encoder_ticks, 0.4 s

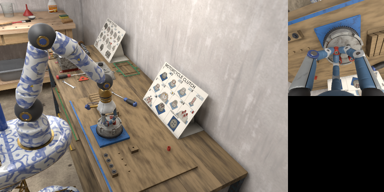R joints 28 12 14 130 -2 36 -51, 394 -78 114, 5 2 -100, 79 62 5, 12, tips 0 -13 146, 14 8 146, -11 7 146. Torso joints 535. Base. Camera -36 -923 919, 51 66 -56, 82 -57 7
2361,2185,2207,3529,2031,2454,1471,12,0,-13,146,14,8,146,-11,7,146,535,0,0,2048

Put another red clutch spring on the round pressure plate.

2361,2186,2207,3529,2030,2454,1471,19,0,-19,146,18,10,147,-16,9,147,535,0,0,2048
